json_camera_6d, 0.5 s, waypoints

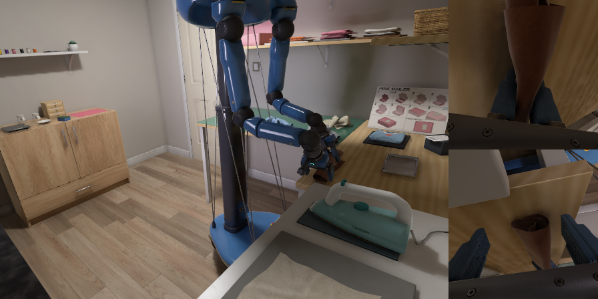R 404 105 1128, 39 63 67, -76 -19 62, 93. L 549 54 1312, 43 90 -7, 62 -35 -71, 21. Base. Camera 1380, -6 -93 -36
{"right": {"position": [0.404, 0.105, 1.128], "rotation": [-0.517, 0.756, -0.401, -0.761, -0.191, 0.621], "gripper": 0.093}, "left": {"position": [0.549, 0.054, 1.312], "rotation": [0.661, -0.259, 0.704, 0.615, -0.349, -0.707], "gripper": 0.021}, "base": [0.000, 0.000, 0.000]}

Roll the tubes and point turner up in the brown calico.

{"right": {"position": [0.404, 0.105, 1.128], "rotation": [-0.517, 0.756, -0.401, -0.761, -0.191, 0.621], "gripper": 0.093}, "left": {"position": [0.549, 0.061, 1.315], "rotation": [0.661, -0.287, 0.694, 0.703, -0.089, -0.706], "gripper": 0.018}, "base": [0.000, 0.000, 0.000]}
